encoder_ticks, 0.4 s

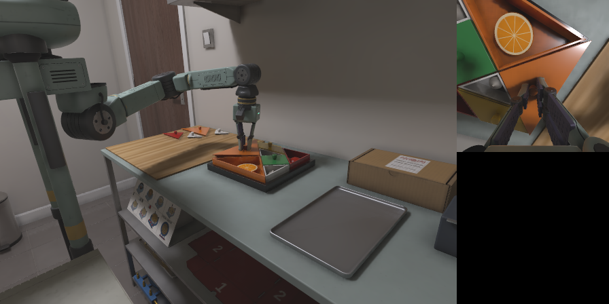R joints -26 100 84 102 79 98 75, 668 -203 73, -2 7 -100, -46 88 7, 14. Torso joints 620. Base. Camera 29 -857 369, 61 72 -33, 75 -66 -6
1756,3188,2998,3210,2943,3167,2901,14,620,0,0,2048

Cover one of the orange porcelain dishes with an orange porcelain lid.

1733,3172,2991,3226,2949,3143,2907,0,620,0,0,2048
